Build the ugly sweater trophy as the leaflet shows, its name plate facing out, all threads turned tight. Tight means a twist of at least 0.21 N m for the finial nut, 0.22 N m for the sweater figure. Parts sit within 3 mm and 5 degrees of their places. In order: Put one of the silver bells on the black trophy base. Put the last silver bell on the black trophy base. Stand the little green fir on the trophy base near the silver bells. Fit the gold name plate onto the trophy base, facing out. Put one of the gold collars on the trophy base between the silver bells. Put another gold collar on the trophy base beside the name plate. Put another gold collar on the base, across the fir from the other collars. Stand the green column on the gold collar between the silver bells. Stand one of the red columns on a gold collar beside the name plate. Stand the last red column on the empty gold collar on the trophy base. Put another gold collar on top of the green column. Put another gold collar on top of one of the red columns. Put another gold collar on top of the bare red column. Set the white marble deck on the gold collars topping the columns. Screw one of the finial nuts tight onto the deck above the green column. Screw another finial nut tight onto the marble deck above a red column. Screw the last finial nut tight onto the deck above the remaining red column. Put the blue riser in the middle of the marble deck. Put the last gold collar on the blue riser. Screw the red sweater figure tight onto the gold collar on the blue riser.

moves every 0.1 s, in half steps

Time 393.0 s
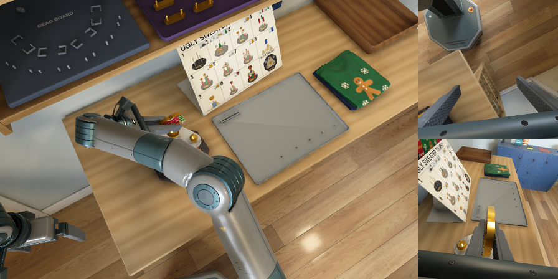C565 R476703359570560538548500412016e504652295 L399705273500600500402500481128e341654214

hold
hold
R501498498500500500540
R501498498500500500540
R501498498500500500540
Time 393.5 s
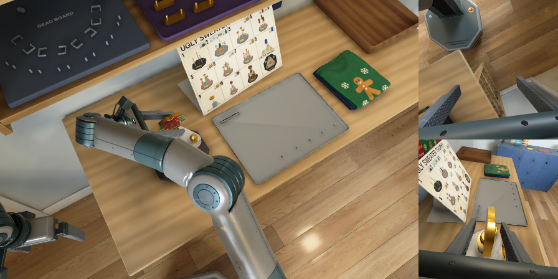C565 R476703359570560538548500412059e504652295 L399705273500600500402500481128e341654214

R504498498502500501540
R504498498502500501535
hold
hold
R501500498500490500500
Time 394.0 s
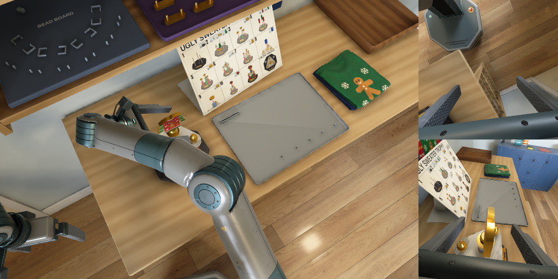C565 R476702359570560538548500412106e504652295 L399705273500600500402500481128e341654214

R500500503500474500500
R498498506500452500500
R497496508500430500500
R493496507500414500500
R488498506500406500500
